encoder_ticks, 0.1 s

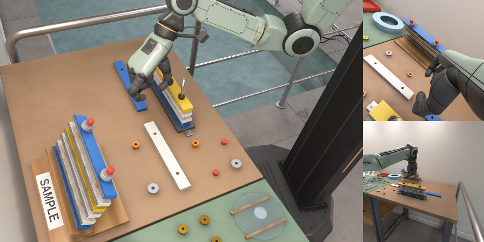R joints 10 13 97 27 -84 -33, 614 19 132, -7 11 -99, 88 48 -1, 28, tips 22 23 129, 22 89 131, 8 52 89, -14 48 79. Torso joints 772. Base. Camera 733 692 812, -20 -63 -75, -98 20 9
2164,2191,3155,2355,1090,1676,28,22,23,129,22,89,131,8,52,89,-14,48,79,772,0,0,2048

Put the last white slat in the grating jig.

2085,2148,3143,2292,1200,1721,28,22,23,128,22,89,131,8,52,89,-13,48,80,772,0,0,2048
